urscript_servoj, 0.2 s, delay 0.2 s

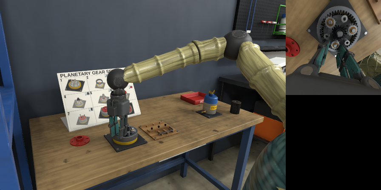R joints 125 21 59 99 -59 -71 -53, 721 20 64, 0 0 -100, -90 -44 0, 30. Torso joints 469. Base. Camera 66 376 473, 77 -56 -31, -58 -81 3
servoj([2.1825, 0.3621, 1.0241, 1.7254, -1.0223, -1.2342, -0.9224])
rq_move(186)
set_torso([0.469])
set_base([0.000, 0.000, 0.0000])

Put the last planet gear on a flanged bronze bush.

servoj([2.1976, 0.3616, 1.0309, 1.7146, -1.0023, -1.2484, -0.9245])
set_base([0.000, 0.000, 0.0001])
